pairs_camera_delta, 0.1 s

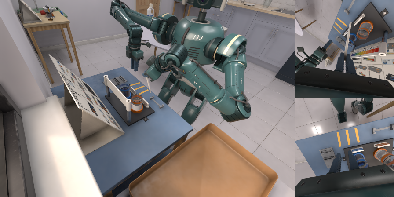R -80 -183 872, -7 74 67, 60 57 -56, 22. L -7 -113 658, -48 12 87, -52 76 -39, 7. Base. Camera 599, 7 -74 -67

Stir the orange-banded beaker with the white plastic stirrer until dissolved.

R: position x=+0 y=+0 z=+1 | L: position x=+23 y=+19 z=+19 rotation rx=+11.1 ry=-2.6 rz=-20.0 grip=-7 | base forward=+0 left=+0 turn_left=+0.0
